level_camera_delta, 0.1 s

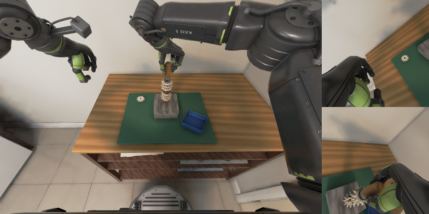R 32 277 454, -1 100 0, 76 1 65, 20, tips 19 27 124, 24 65 126, 6 61 123, -10 40 59, -21 40 54. L -238 238 350, -1 100 0, 0 0 -100, 18, tips 17 -24 106, 17 -70 107, 6 -44 74, -10 -40 66, -22 -40 59. Base. Head 0 49. Camera 1349, 0 75 66, 100 0 0

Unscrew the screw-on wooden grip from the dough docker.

R496500501500513499485t496524493i497486496m501496499r500501499l500501499 L495502502500500500501t500500500i500500500m500500499r500500500l500500500 B500500500 E500500
